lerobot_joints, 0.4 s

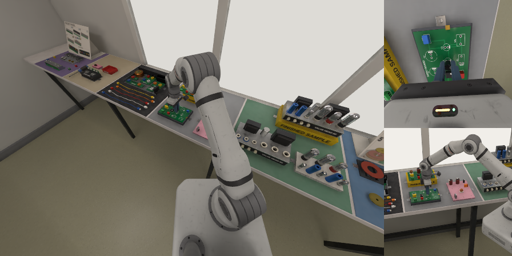R joints -24 45 84 0 51 144, 629 255 56, 0 0 -100, -87 49 0, 14. Torso joints 521. Base. Head 0 53. Camera -2 150 682, 60 0 -80, 0 -100 0
{"j1.pos": -24.2, "j2.pos": 45.5, "j3.pos": 83.6, "j4.pos": -0.1, "j5.pos": 50.9, "j6.pos": 143.6, "grip.pos": 13, "t1.pos": 521.4, "forward.pos": 0.0, "left.pos": 0.0, "turn_left.pos": 0.0, "pan.pos": 0.0, "tilt.pos": 53.0}

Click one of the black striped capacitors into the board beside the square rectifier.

{"j1.pos": -24.1, "j2.pos": 46.8, "j3.pos": 83.6, "j4.pos": -0.1, "j5.pos": 49.6, "j6.pos": 141.6, "grip.pos": 0, "t1.pos": 521.4, "forward.pos": 0.1, "left.pos": 0.0, "turn_left.pos": 0.0, "pan.pos": 0.0, "tilt.pos": 53.0}
